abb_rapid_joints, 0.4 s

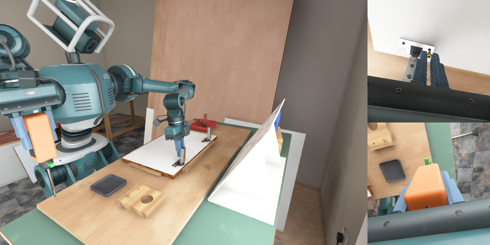R joints 110 76 -76 132 110 -107 60, 312 -290 255, 13 0 -99, 0 -100 0, 42. L joints 80 38 -86 112 74 -87 74, 438 121 66, 15 -2 -99, 0 100 -2, 8. Torso joints 358. Base. Camera 805 -474 430, -48 82 -32, 86 51 -1
T_ROB_R: MoveAbsJ [109.6,76.0,-76.3,131.9,110.0,-106.7,59.5], vmax, fine, tool0;
T_ROB_R: g_MoveTo 41.9;
T_ROB_L: MoveAbsJ [80.1,38.5,-86.0,112.2,73.7,-87.5,73.7], vmax, fine, tool0;
T_ROB_L: g_MoveTo 7.6;
Set_torso [357.6];
Set_base [0.0,0.0,0.0];

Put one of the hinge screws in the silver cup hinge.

T_ROB_R: MoveAbsJ [109.7,75.9,-76.3,131.8,110.1,-106.8,59.6], vmax, fine, tool0;
T_ROB_R: g_MoveTo 32.2;
T_ROB_L: MoveAbsJ [79.1,38.5,-86.5,111.6,72.7,-86.6,73.3], vmax, fine, tool0;
T_ROB_L: g_MoveTo 0.0;
Set_base [0.0,-0.1,0.0];
